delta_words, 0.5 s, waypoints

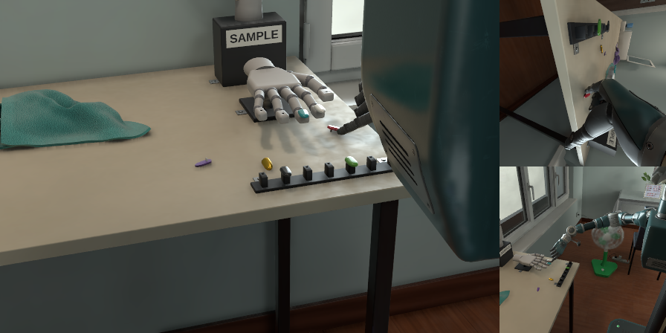R 196 517 1167, -29 70 66, -88 8 -47, 72, tips 15 -12 123, 15 106 124, 6 43 74, -10 40 67, -21 39 59. Base. Camera 534, -1 46 89, 100 2 0

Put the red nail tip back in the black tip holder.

R left 7 up 3 near 6 ccw 3 tipleft 1 close 26t500517499i500480496m500500500r500500500l500500500 B500500500
